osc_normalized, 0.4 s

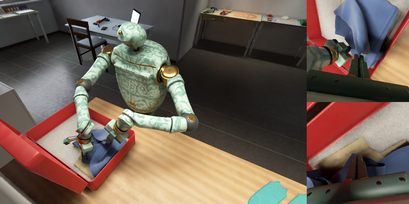R 618 22 54, 27 -5 -96, -31 -95 -4, 3. L 520 138 182, 27 -49 -83, -2 86 -51, 3. Base. Camera 838 604 895, -65 -40 -65, -55 84 3

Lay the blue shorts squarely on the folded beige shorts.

[-0.012, -0.150, 0.012, 0.070, 0.000, -0.112, 0.90, 0.000, 0.000, 0.000, 0.000, 0.000, 0.000, 0.99, 0.000, 0.000, 0.000]
